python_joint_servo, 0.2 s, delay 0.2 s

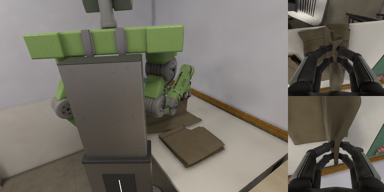R joints 32 -29 79 69 53 -127 -16, 462 -391 141, 32 -3 -95, 81 53 26, 0, tips 19 -9 146, 18 7 147, -18 7 146, -18 -9 146. L joints -47 -32 46 109 128 136 19, 313 -41 90, 21 -19 -96, 90 41 11, 1, tips 19 3 147, 18 -14 147, -18 -9 147, -18 7 147. Torso joints 708. Base. Camera -581 -155 684, 89 6 -44, 4 -100 -6
right.servo_j([0.555, -0.515, 1.375, 1.209, 0.934, -2.212, -0.275])
right.gripper.move(0.000)
right.move_thumb(0.019, -0.009, 0.146)
right.move_index(0.018, 0.007, 0.147)
right.move_middle(-0.018, 0.007, 0.146)
right.move_ring(-0.018, -0.009, 0.146)
left.servo_j([-0.815, -0.556, 0.796, 1.903, 2.232, 2.367, 0.332])
left.gripper.move(0.001)
left.move_thumb(0.019, 0.003, 0.147)
left.move_index(0.018, -0.014, 0.147)
left.move_middle(-0.018, -0.009, 0.147)
left.move_ring(-0.018, 0.007, 0.147)
torso.move(0.708)
base.move(0.000, 0.000, 0.000)

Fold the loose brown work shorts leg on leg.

right.servo_j([0.355, -0.343, 1.407, 1.086, 0.834, -2.295, -0.058])
right.move_thumb(0.019, 0.017, 0.131)
right.move_index(0.018, -0.031, 0.120)
right.move_middle(-0.018, -0.030, 0.121)
right.move_ring(-0.018, 0.027, 0.122)
left.servo_j([-0.631, -0.543, 0.888, 1.871, 2.261, 2.459, 0.183])
left.gripper.move(0.000)
left.move_thumb(0.018, -0.024, 0.129)
left.move_index(0.018, 0.026, 0.122)
left.move_middle(-0.018, 0.032, 0.119)
left.move_ring(-0.018, -0.032, 0.120)
